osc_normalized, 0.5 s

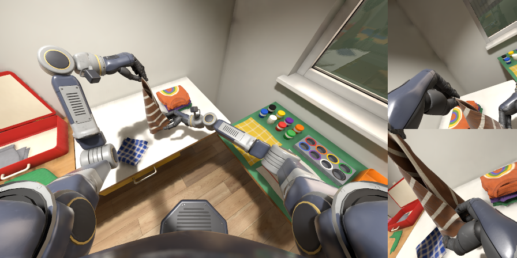R 506 151 911, -36 87 -34, 93 38 0, 31, tips 15 24 124, 21 70 125, 4 69 125, -12 70 122, -27 73 109. L 565 201 1129, 29 -38 -88, -65 59 -47, 0, tips 15 -42 124, 22 -50 126, 6 -47 126, -12 -47 122, -27 -49 110. Base. Head 0 54. Camera 107 1 1431, 58 0 -82, 0 -100 0

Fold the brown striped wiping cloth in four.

[0.026, -0.046, -0.017, -0.067, -0.025, 0.000, 0.35, 0.000, 0.000, 0.000, 0.000, 0.000, 0.000, 0.000, 0.000, 0.000, 0.000, 0.000, 0.000, 0.000, 0.000, 0.000, 0.000, 0.000, 0.000, 0.000, 0.000, 0.000, 1.00, 0.000, 0.000, 0.000, 0.000, 0.000, 0.000, 0.000, 0.000, 0.000, 0.000, 0.000, 0.000, 0.000, 0.000, 0.000, 0.000, 0.000, 0.000, 0.000, 0.000]
